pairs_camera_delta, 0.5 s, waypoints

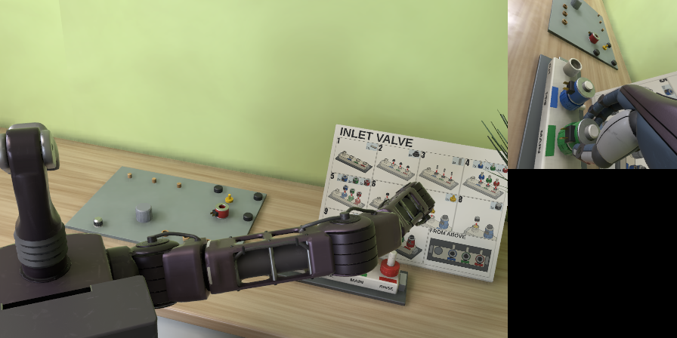R 241 178 1274, 0 85 53, -65 -40 65, 28, tips 14 18 104, 20 58 105, 5 58 104, -8 36 47, -18 35 42. Base. Camera 877, 5 -86 -51

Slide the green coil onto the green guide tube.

position x=+0 y=-3 z=-2 grip=+13 thumb thumb_x=-1 thumb_y=-9 thumb_z=+0 index index_x=+0 index_y=+9 index_z=+0 middle middle_x=+0 middle_y=+9 middle_z=+0 ring ring_x=+0 ring_y=+0 ring_z=+1 little little_x=+0 little_y=-1 little_z=+1 | base forward=+0 left=+0 turn_left=+0.0
